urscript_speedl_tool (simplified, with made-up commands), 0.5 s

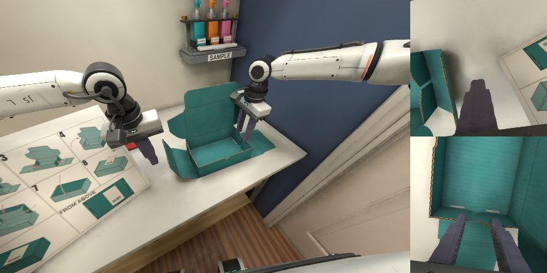R 156 390 413, -1 100 4, -39 -4 92, 42. L -166 366 264, 7 100 4, -92 8 -38, 0. Base. Head -9 45. Camera 468, 0 70 71, 100 0 0

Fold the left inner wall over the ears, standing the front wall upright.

right: speedl(in_tool([0.000, 0.000, 0.000, 0.00, 0.00, 0.00]), a=5)
right: rq_move(168)
left: speedl(in_tool([0.001, -0.082, 0.067, 0.20, 0.00, 0.00]), a=5)
left: rq_move(255)
set_base([0.000, 0.000, 0.000])
set_head([0.00, 0.00])
